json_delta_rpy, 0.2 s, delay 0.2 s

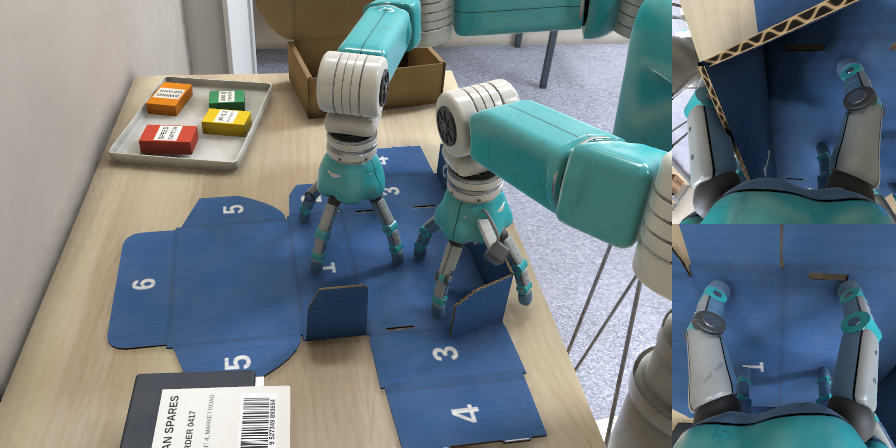R 518 -128 13, 0 1 -100, -66 75 0, 126, tips 0 -73 123, 73 0 123, 0 72 124, -72 0 123. L 396 -19 18, -9 -1 -100, 78 62 -7, 126, tips 0 71 123, 71 0 123, 0 -71 123, -70 0 123. Base. Camera 698 552 573, -18 -77 -61, -97 23 0

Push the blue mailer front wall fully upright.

{"right": {"grip": 0.92, "ring": {"ring_x": 1.0, "ring_y": 0.0, "ring_z": -0.4}}, "left": {"position": {"x": -0.2, "y": 0.1, "z": -1.8}, "thumb": {"thumb_x": 0.0, "thumb_y": -1.0, "thumb_z": 0.7}, "index": {"index_x": -1.0, "index_y": 0.0, "index_z": -0.4}}}
